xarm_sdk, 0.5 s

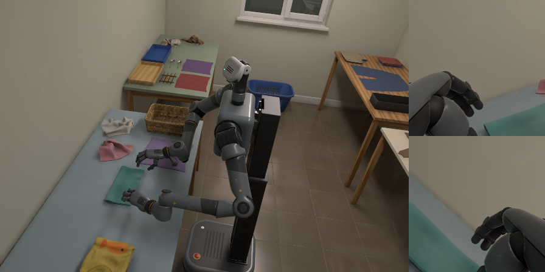R 498 73 896, 51 10 -86, 83 21 52, 50, tips 17 13 123, 27 80 125, 6 80 125, -16 80 121. L 475 323 902, 52 -50 -70, -81 -1 -59, 41, tips 17 -18 124, 26 -76 125, 6 -76 125, -15 -76 121. Base. Camera 62 1423 2098, 7 -82 -57, -98 -15 9
right.set_servo_cartesian([497.6, 73.4, 896.2, 148.9, 1.4, 103.4])
right.set_gripper_position(445)
right.move_thumb(16.5, 13.2, 123.1)
right.move_index(26.5, 79.6, 124.6)
right.move_middle(5.6, 80.3, 124.5)
right.move_ring(-15.6, 80.3, 121.3)
left.set_servo_cartesian([475.1, 322.8, 902.3, -139.6, -23.8, -108.5])
left.set_gripper_position(367)
left.move_thumb(16.7, -17.9, 123.8)
left.move_index(26.2, -75.9, 124.7)
left.move_middle(5.6, -75.8, 124.6)
left.move_ring(-15.2, -76.1, 120.9)
base.move(0.0, 0.0, 0.0)

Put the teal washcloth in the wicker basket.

right.set_servo_cartesian([511.9, 86.8, 905.1, 158.5, 1.5, 118.8])
right.set_gripper_position(446)
right.move_thumb(16.6, 13.1, 123.1)
right.move_index(26.6, 79.7, 124.6)
right.move_middle(5.6, 80.4, 124.5)
right.move_ring(-15.6, 80.6, 121.3)
left.set_servo_cartesian([476.9, 332.0, 921.6, -146.9, -20.1, -103.3])
left.set_gripper_position(368)
left.move_thumb(16.7, -17.6, 123.8)
left.move_index(26.5, -75.9, 124.7)
left.move_middle(5.6, -75.5, 124.5)
left.move_ring(-15.6, -76.2, 120.9)
